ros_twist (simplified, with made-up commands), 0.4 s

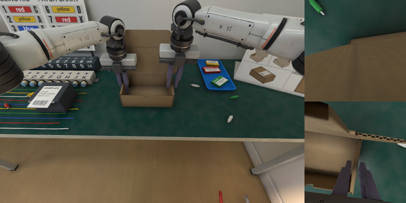R 565 -110 875, 6 3 -100, -7 -100 -3, 20. L 589 98 829, -2 0 -100, -7 -100 0, 9. Base. Head -3 49. Camera 147 -4 1241, 66 -3 -75, -5 -100 0

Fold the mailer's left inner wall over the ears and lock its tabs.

right_twist: {linear: {x: -0.067, y: 0.149, z: 0.094}, angular: {x: 0.55, y: -0.78, z: 0.20}}
right_gripper: {position: 0.000}
left_twist: {linear: {x: 0.000, y: 0.000, z: 0.000}, angular: {x: 0.00, y: 0.00, z: 0.00}}
left_gripper: {position: 0.005}
cmd_vel: {linear: {x: 0.000, y: 0.000}, angular: {z: 0.000}}
head: {pan: 0.00, tilt: 0.00}
